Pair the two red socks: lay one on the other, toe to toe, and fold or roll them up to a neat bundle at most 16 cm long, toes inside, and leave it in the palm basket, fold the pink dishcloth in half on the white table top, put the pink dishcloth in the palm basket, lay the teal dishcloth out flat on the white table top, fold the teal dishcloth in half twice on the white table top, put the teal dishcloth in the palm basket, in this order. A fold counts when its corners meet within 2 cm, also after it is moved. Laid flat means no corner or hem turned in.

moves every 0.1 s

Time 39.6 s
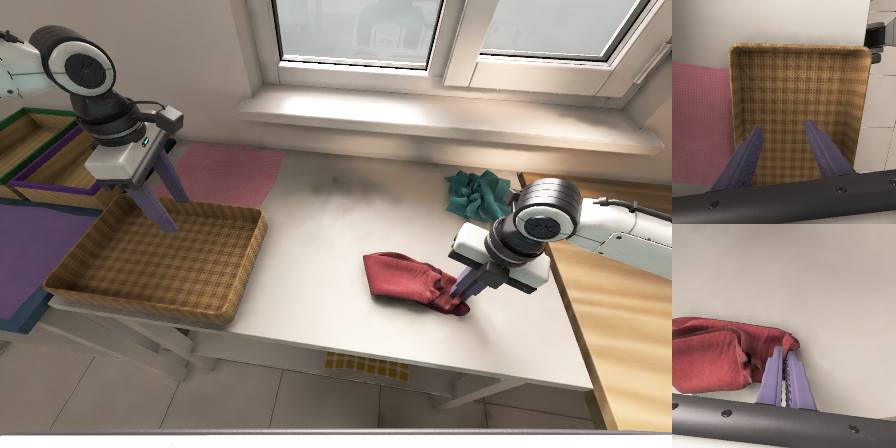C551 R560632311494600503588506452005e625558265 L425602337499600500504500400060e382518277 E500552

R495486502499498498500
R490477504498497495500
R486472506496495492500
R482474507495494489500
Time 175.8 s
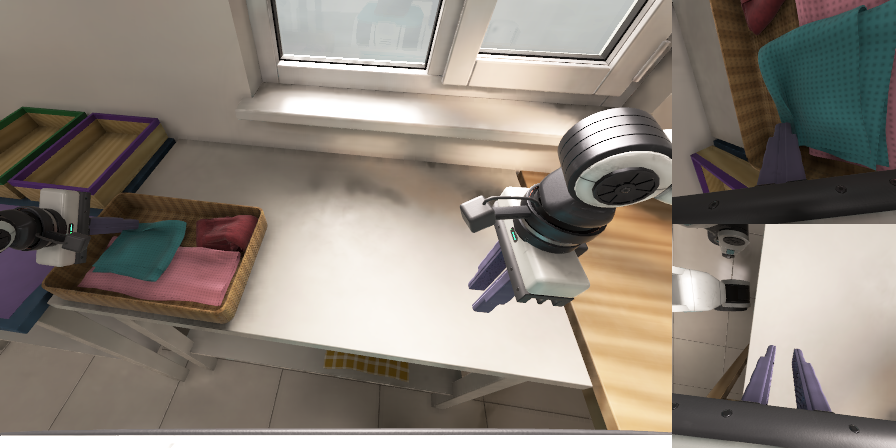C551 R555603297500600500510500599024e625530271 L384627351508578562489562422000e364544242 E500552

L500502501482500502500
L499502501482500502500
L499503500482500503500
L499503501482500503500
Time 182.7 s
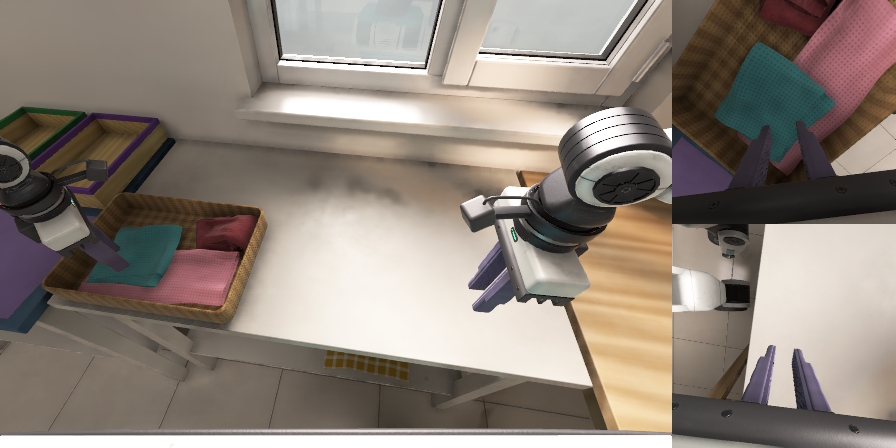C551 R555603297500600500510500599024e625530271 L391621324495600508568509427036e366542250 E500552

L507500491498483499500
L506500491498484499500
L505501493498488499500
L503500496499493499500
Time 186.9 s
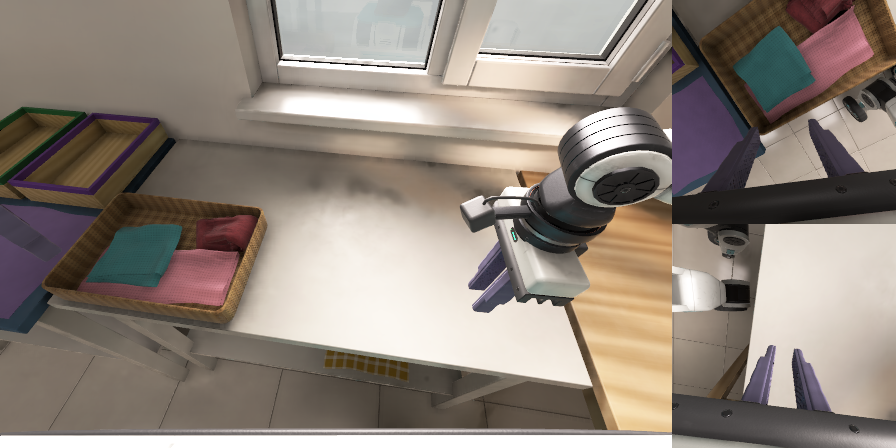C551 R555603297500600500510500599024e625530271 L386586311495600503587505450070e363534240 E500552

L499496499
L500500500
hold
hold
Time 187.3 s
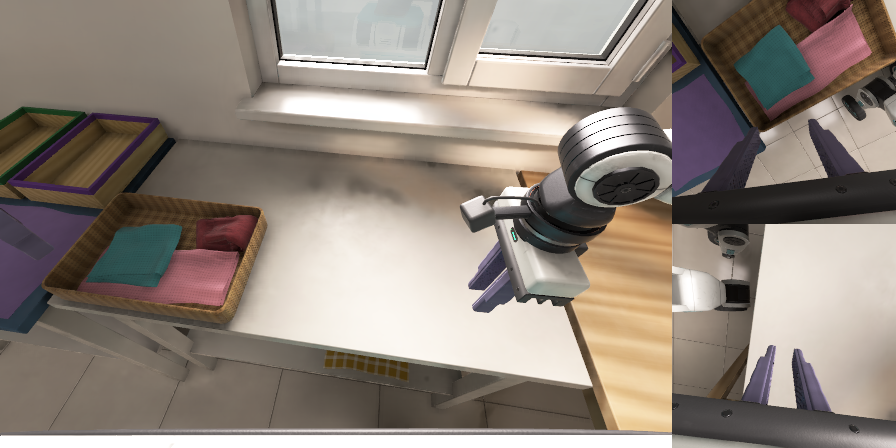C551 R555603297500600500510500599024e625530271 L386585310495600502587505450070e363534240 E500552

hold
hold
hold
hold
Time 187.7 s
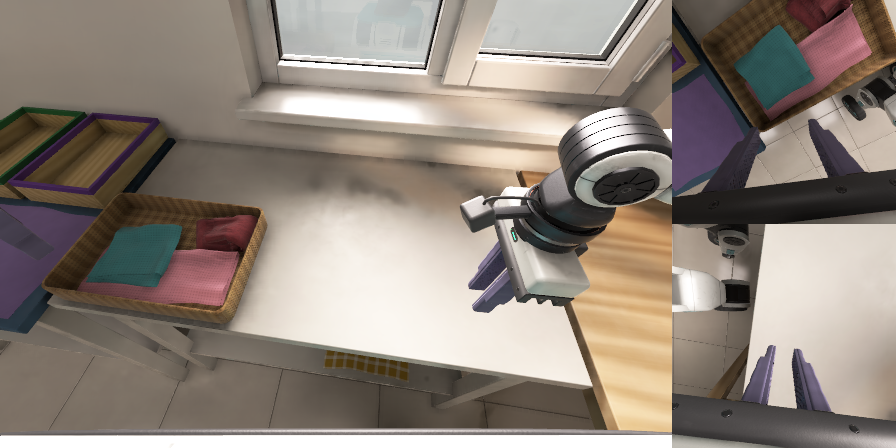C551 R555603297500600500510500599024e625530271 L386585310495600502587505450070e363534240 E500552

hold
hold
hold
hold
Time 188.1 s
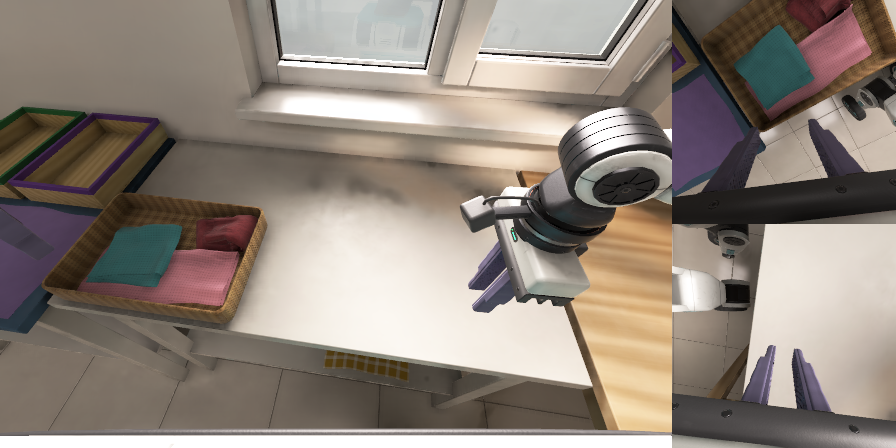C551 R555603297500600500510500599024e625530271 L386585310495600502587505450070e363534240 E500552

done
